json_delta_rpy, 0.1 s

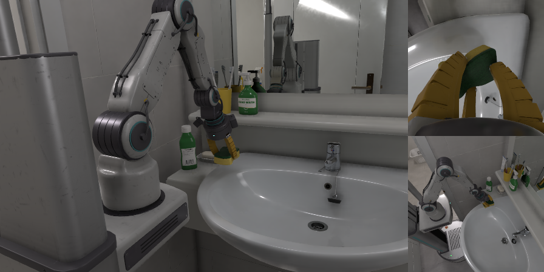R 514 -31 949, 45 -3 -89, 89 10 45, 47. Camera -438 -497 1308, 83 49 -27, 49 -87 -6

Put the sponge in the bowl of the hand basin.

{"arm": {"grip": 0.43}}
